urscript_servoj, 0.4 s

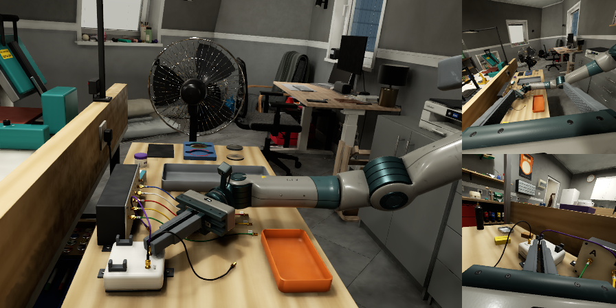R joints 47 16 -19 42 -70 54 -90, 877 -150 56, 57 81 -11, 82 -58 0, 8. L joints 48 30 0 126 -78 88 -5, 502 127 424, 18 -94 -28, -98 -19 2, 128. Torso joints 688. Camera 734 451 442, 2 -95 -31, -100 -5 8
servoj([0.8138, 0.2816, -0.3365, 0.7352, -1.2211, 0.9442, -1.5789]) # right
rq_move(239) # right
servoj([0.8449, 0.5224, 0.0061, 2.1960, -1.3560, 1.5362, -0.0794]) # left
rq_move(0) # left
set_torso([0.688])

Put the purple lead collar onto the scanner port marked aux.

servoj([0.7155, 0.3068, -0.3695, 0.9472, -1.3030, 0.7320, -1.4189]) # right
rq_move(209) # right
servoj([0.8459, 0.5221, 0.0054, 2.1936, -1.3563, 1.5366, -0.0804]) # left
